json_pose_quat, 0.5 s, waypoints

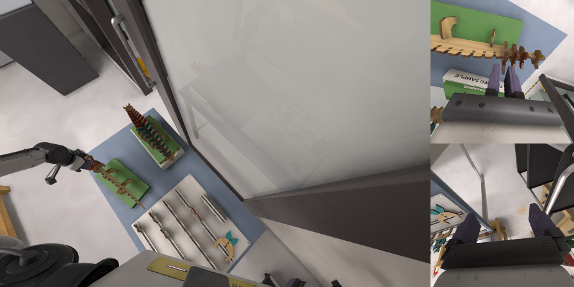R -23 -370 184, -30 7 -95, -62 -77 14, 94. L 245 649 204, 0 1 -100, 38 93 1, 13. Camera 215 13 920, 36 9 -93, 24 -97 0
{"right": {"position": [-0.023, -0.370, 0.184], "rotation": [0.018, 0.927, -0.340, -0.157], "gripper": 0.094}, "left": {"position": [0.245, 0.649, 0.204], "rotation": [0.000, -0.192, -0.981, -0.003], "gripper": 0.013}}

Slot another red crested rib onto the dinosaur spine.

{"left": {"position": [0.219, 0.560, 0.234], "rotation": [0.018, -0.344, -0.939, -0.002], "gripper": 0.024}}
